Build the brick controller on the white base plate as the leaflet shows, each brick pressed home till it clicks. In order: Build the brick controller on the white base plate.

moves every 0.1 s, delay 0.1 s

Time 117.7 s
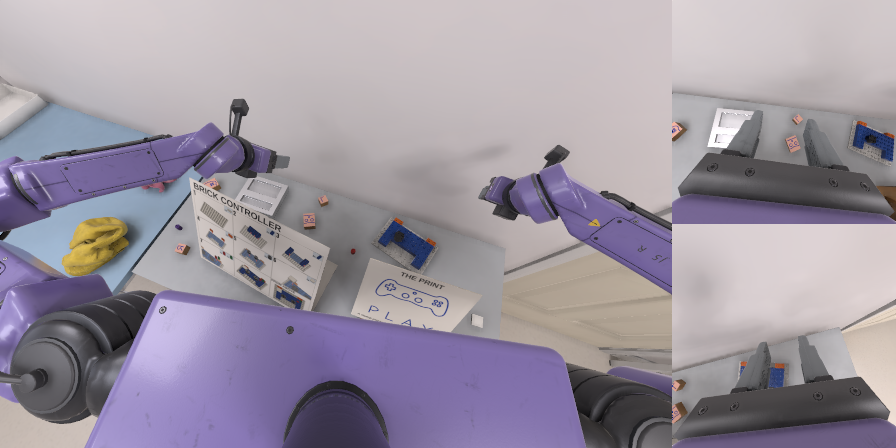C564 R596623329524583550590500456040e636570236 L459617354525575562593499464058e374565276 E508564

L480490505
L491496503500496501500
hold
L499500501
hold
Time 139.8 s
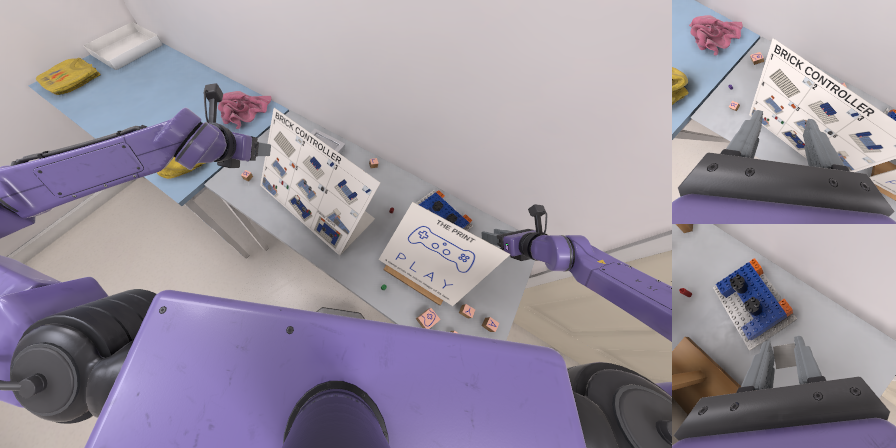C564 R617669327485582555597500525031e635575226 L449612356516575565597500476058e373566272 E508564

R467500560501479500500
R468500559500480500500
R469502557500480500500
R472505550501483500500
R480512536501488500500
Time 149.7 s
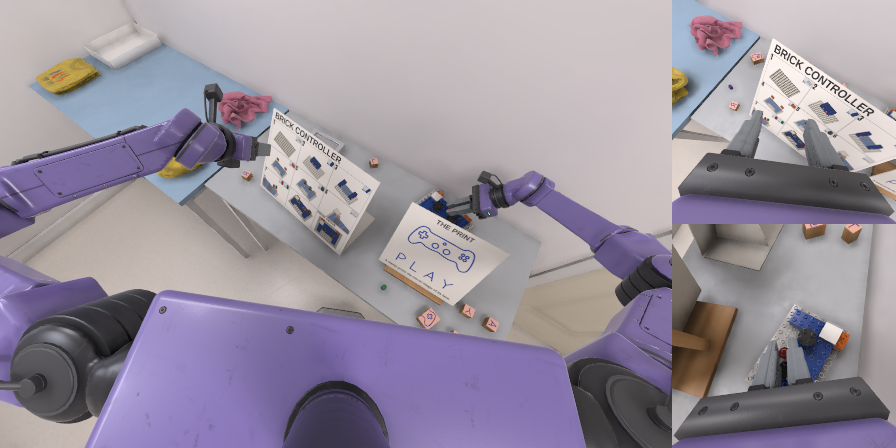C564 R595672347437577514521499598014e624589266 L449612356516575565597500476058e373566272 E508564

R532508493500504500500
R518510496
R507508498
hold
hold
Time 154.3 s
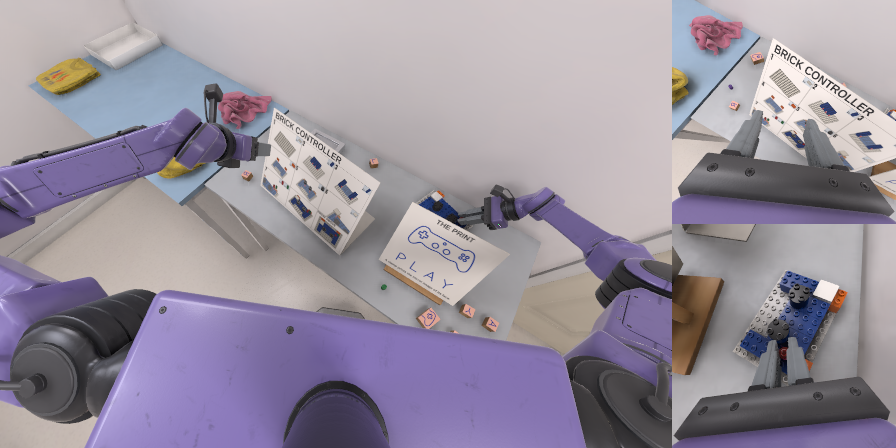C564 R607682345438576517526499597014e622595267 L450612357516574565597500476058e373566272 E508564

R500503499499500500500
R500500500
hold
R500499500500500500500
hold
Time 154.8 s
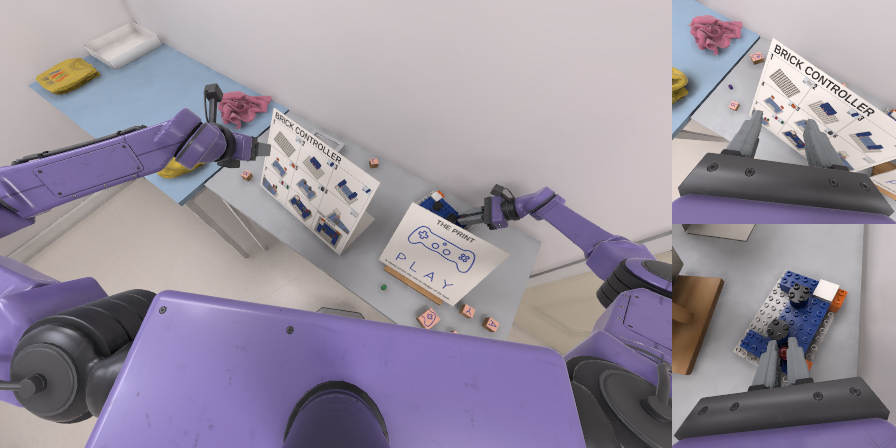C564 R607682344438577517526500597014e622594267 L449612356516575565597500476058e373566272 E508564

hold
hold
hold
R499500500500500500527
hold
R500500500
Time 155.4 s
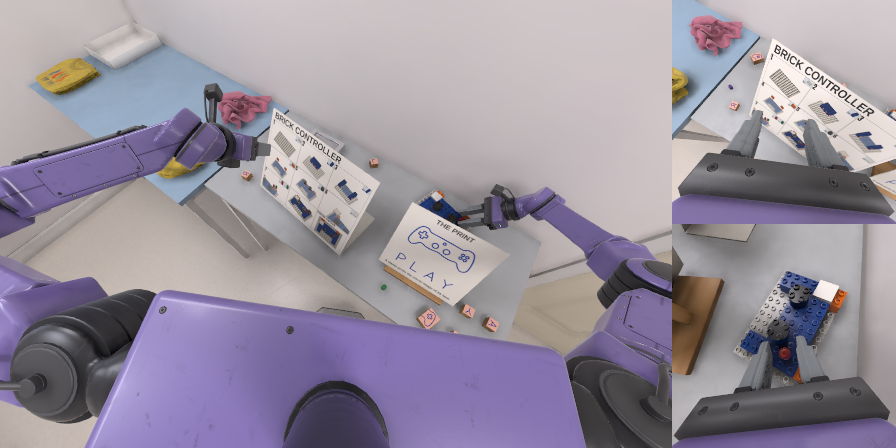C564 R607682344438576517526500597041e622594267 L449612356516575565597500476058e373566272 E508564

hold
R500494500
R499484500
R497469498500503499500
R493456495499508497500
R486449491498514495500
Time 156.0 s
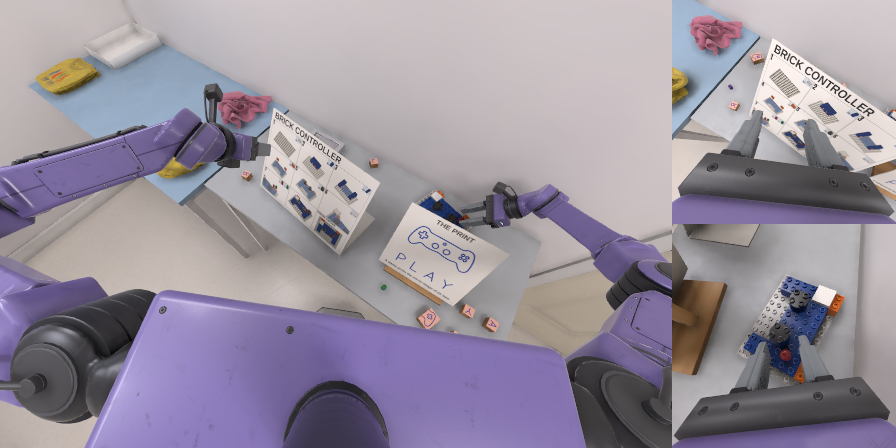C564 R606677344438577517527499596041e624591264 L449612356516575565597500476058e373566272 E508564

R481448489497518494500
R477451487496520493500
R476453486495521493500
R475454486495522494500
R475454486494522494500
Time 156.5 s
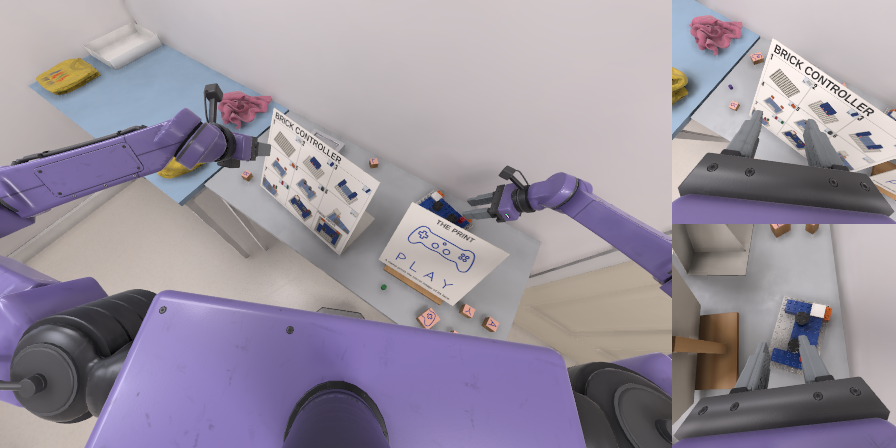C564 R599656340452583528550499587041e634577247 L449612357516575565597500476058e373566272 E508564

R472454487494522494500
R466455488493522494500
R459457491493521495500
R452460495493519495500
R447464498493517496500
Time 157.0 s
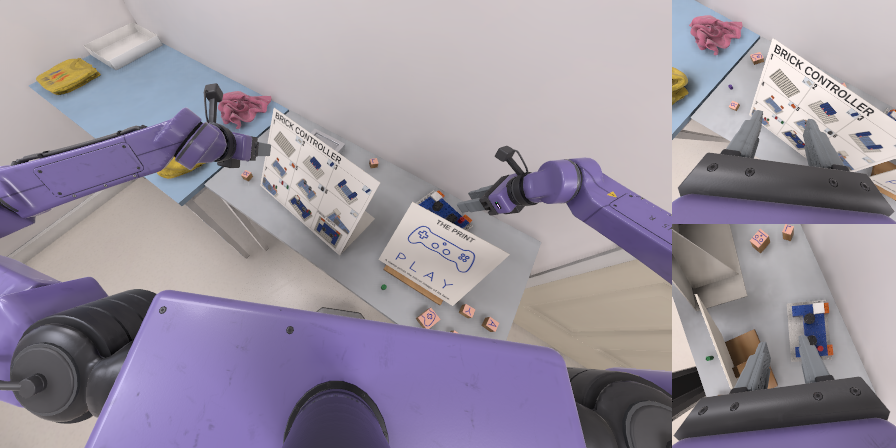C564 R586636334471590534576500565041e635572240 L449612357516575565597500476058e373566272 E508564

R443468498493516496500e492493544
R441477495495515498500
R439492490498512499500
R440509484501509501500
R442523480504506502500
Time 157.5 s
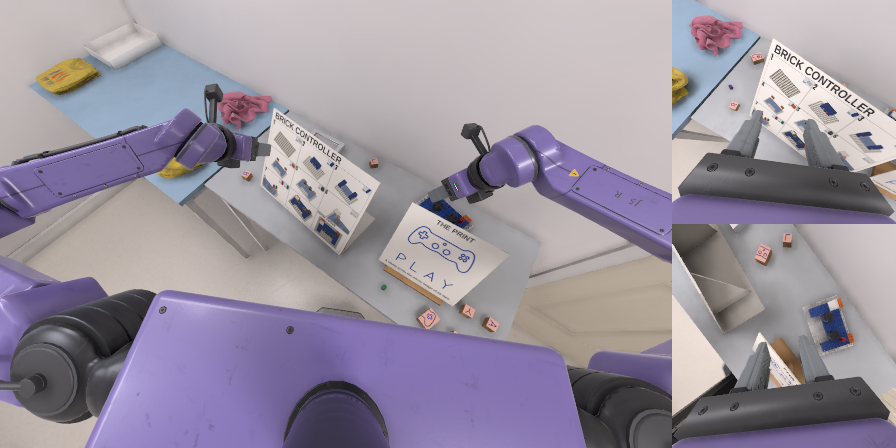C564 R561624331484593532589500546041e631569256 L449612356516575565597500476058e373566272 E508564

R446532477506505503500
R449536476506505503500
R453540475506507503500e481524531
R459544475505510503500e477529531
R468550474504515502500e475534529
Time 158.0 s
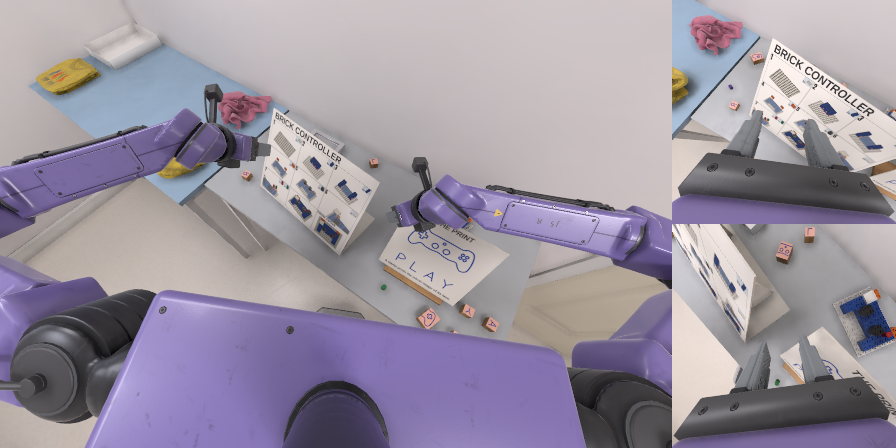C564 R538637322484590540593500537041e624574271 L449612356516575565597500476058e373566272 E508564

R477555473503519501500
R487557471503519501500
R496556467504516501500
R507550464506509501500
R517543461508500501500
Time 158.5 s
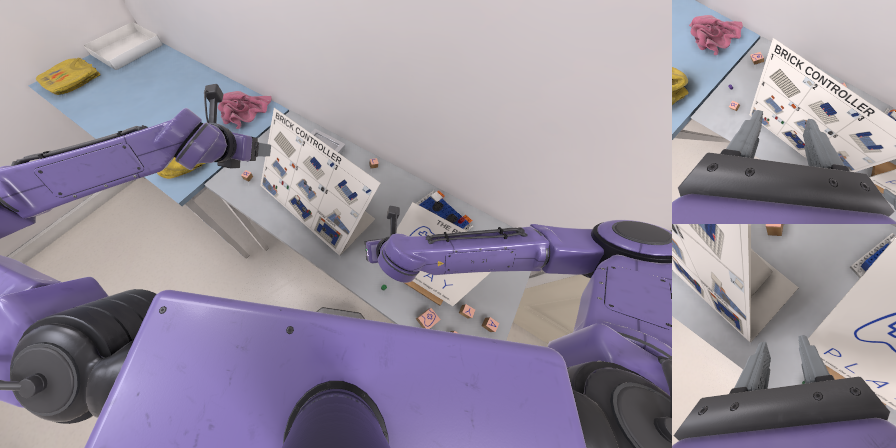C564 R528660309493588547599500513041e613590280 L450612356516575565597500476058e373566272 E508564

R522533463508494501500
R522523469507492501500
R516514479505493501500
R508507489
hold
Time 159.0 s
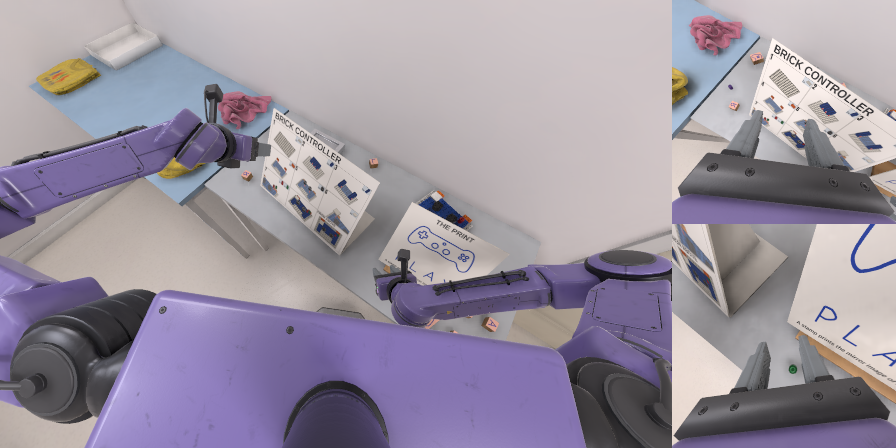C564 R536674295490582556598500518041e619596271 L449612357516575565597500476058e372566272 E508564

hold
hold
hold
R501504497
R501510494
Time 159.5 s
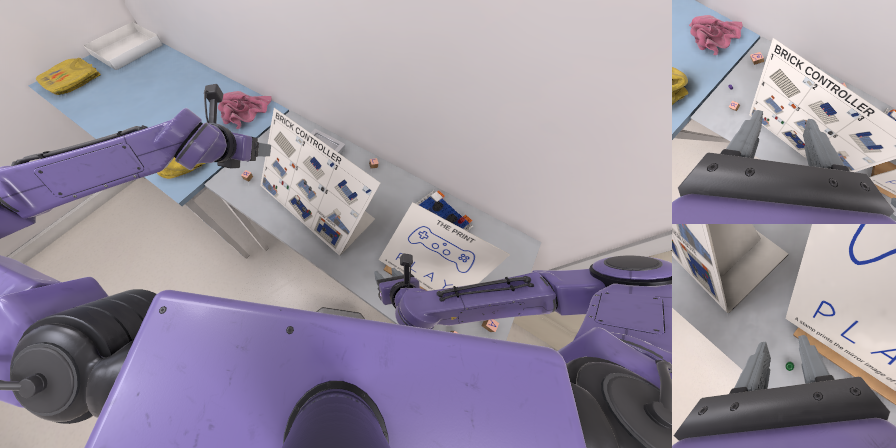C564 R537675294489582556598500519041e620596269 L449612356516575565597500476058e373566272 E508564

R502518490501500499500
R502523489
R502525490
R502524493
R501520496e497511496
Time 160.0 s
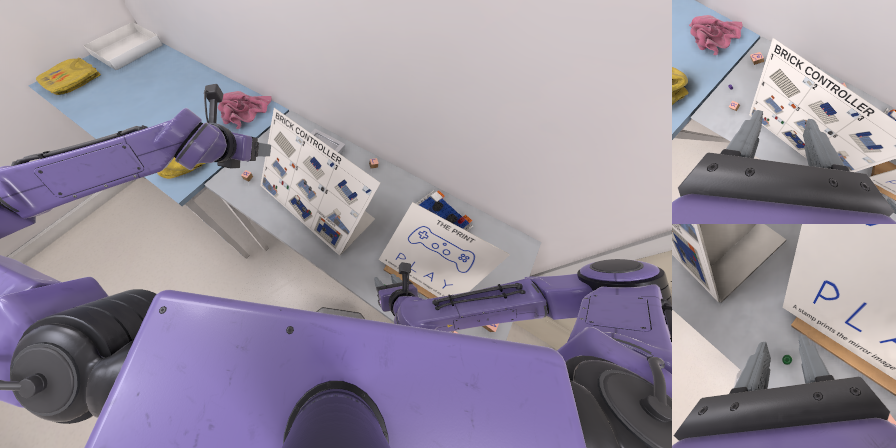C564 R538682290489581557598499519041e618600269 L449612356516575565597500476058e373566272 E508564

R500515499
R500509500
hold
hold
hold
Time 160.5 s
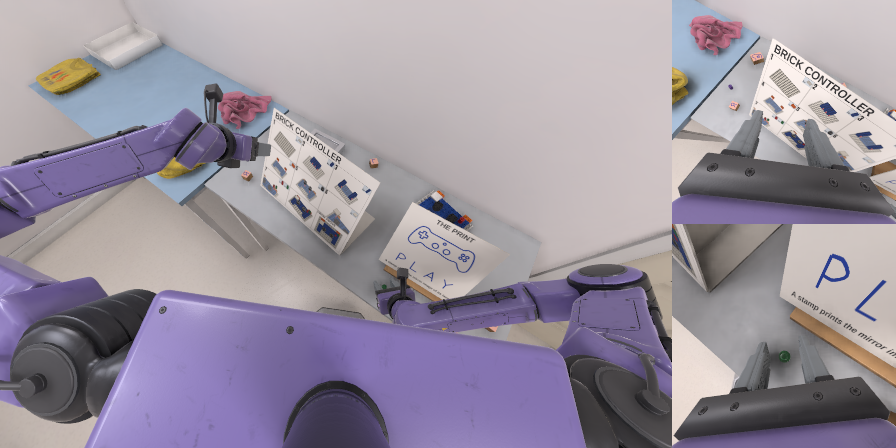C564 R538689290489581557598499519041e617603268 L449612356516575565597500476058e373566272 E508564

R500500499500500500460
hold
hold
hold
R500498500
R500490500
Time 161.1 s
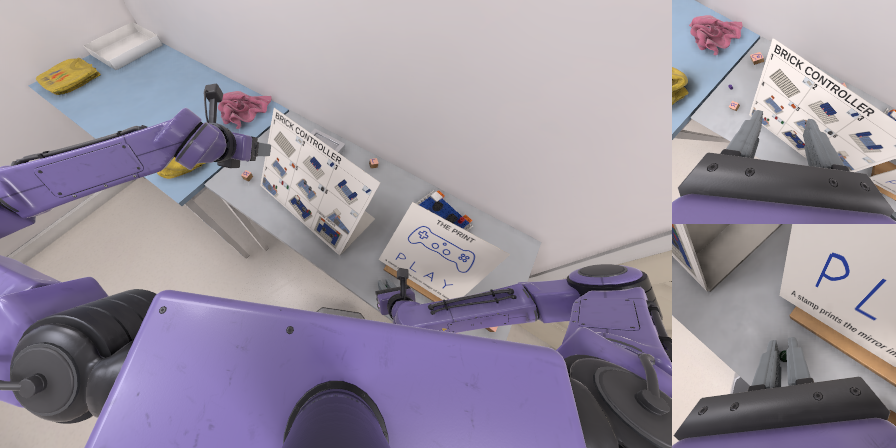C564 R538689289489581557598499519014e617603268 L449612356516575565597500476058e373566272 E508564

R500479502499501500500
R500467510498505500500
R500459521497509500500
R499456533495514500500
R499456540494517500500
